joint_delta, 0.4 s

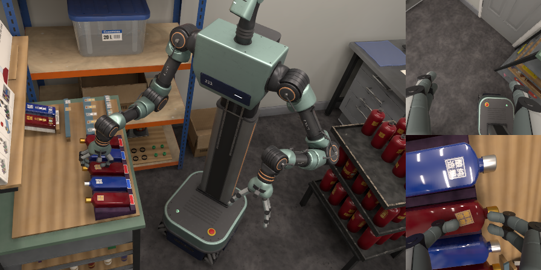R joints 12 12 95 2 -94 47, 521 -351 88, 20 -19 -96, 64 -71 27, 44, tips 0 -31 130, 12 30 131, -12 30 131. L joints -10 41 137 32 -92 119, 421 311 212, 43 0 -90, 0 -100 0, 126, tips 0 75 145, 12 -74 147, -12 -74 147. Torso joints 785. Base. Camera 1209 422 1331, -65 -29 -71, -52 85 13

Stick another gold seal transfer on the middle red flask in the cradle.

R498507500510504517501t500499501i500501500m500500500 L501499500499499499500 B500500500
